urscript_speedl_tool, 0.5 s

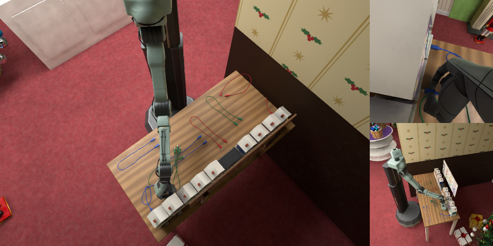R -142 1461 145, 46 88 -10, -83 38 -40, 0, tips 23 42 129, 27 68 131, 8 54 76, -13 52 68. Base. Camera 1485, -4 92 38, 100 4 0

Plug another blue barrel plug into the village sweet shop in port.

speedl(in_tool([0.013, -0.003, 0.005, 0.00, 0.00, 0.00]), a=5)
rq_move(255)
set_thumb([0.000, 0.000, 0.000])
set_index([0.000, 0.000, 0.000])
set_middle([0.000, 0.000, 0.000])
set_ring([0.000, 0.000, 0.000])
set_base([0.000, 0.000, -0.002])
